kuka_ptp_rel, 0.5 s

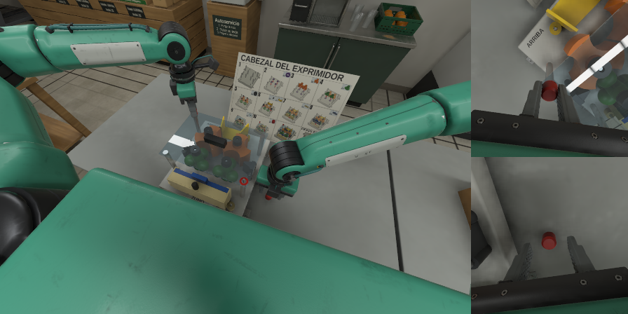R joints 102 14 -119 130 -98 63 -62, 345 -26 860, 0 -1 -100, -6 -100 1, 52. L joints 108 62 -106 119 97 -86 -5, 497 304 995, 0 0 -100, -87 -50 0, 23. Torso joints 610. Base. Camera 122 24 1387, 51 17 -84, 32 -95 0

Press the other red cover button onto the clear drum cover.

R: PTP_REL {A1 -2.43, A2 -0.82, A3 -1.76, A4 -1.13, A5 -3.22, A6 -0.65, A7 1.04}
L: PTP_REL {A1 0.01, A2 0.03, A3 0.00, A4 0.07, A5 -0.02, A6 0.01, A7 0.04}
L: GRIP(0.1)
